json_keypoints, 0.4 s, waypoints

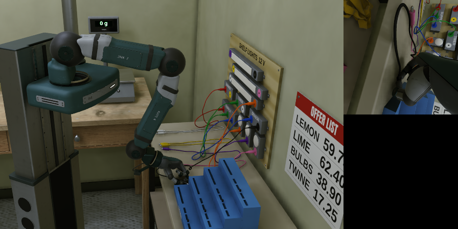R 422 177 4, 76 -19 -61, 24 97 0, 1, tips 18 33 107, 19 55 109, 7 44 65. Base. Camera 879 -1002 854, -37 83 -41, 91 41 2
{"arm": {"points": [330.1, 200.6, 77.7, 419.3, 167.2, 3.9, 424.5, 187.8, 3.9], "thumb": [17.7, 33.1, 106.8], "index": [18.5, 55.1, 108.9], "middle": [6.5, 43.7, 64.5]}, "base": [0.0, 0.0, 0.000]}

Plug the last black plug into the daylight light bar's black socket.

{"arm": {"points": [329.5, 201.1, 90.0, 418.8, 168.3, 16.1, 423.7, 187.7, 16.1], "thumb": [20.6, 55.1, 92.8], "index": [24.6, 30.1, 89.0], "middle": [6.5, 43.7, 63.4]}, "base": [0.3, 0.0, -0.001]}
